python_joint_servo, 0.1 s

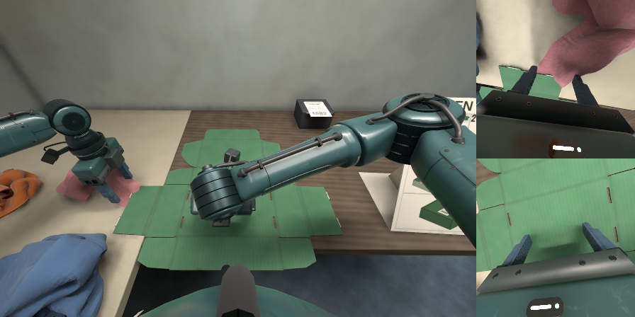R joints 90 9 -102 116 56 -89 111, 392 31 38, 50 0 -87, 0 -100 0, 100. L joints 82 63 -87 100 91 -82 127, 457 308 34, 0 -11 -99, 100 0 0, 70. Torso joints 308. Base. Head 0 42. Camera 113 0 443, 74 0 -67, 0 -100 0
right.servo_j([1.571, 0.149, -1.789, 2.024, 0.978, -1.550, 1.941])
right.gripper.move(0.100)
left.servo_j([1.426, 1.103, -1.518, 1.751, 1.580, -1.438, 2.215])
left.gripper.move(0.070)
torso.move(0.308)
base.move(0.000, 0.000, 0.000)
head.move(0.000, 0.733)

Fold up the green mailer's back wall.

right.servo_j([1.544, 0.145, -1.821, 2.012, 0.940, -1.529, 1.953])
left.servo_j([1.399, 1.098, -1.526, 1.743, 1.561, -1.405, 2.211])
torso.move(0.307)
head.move(0.002, 0.731)
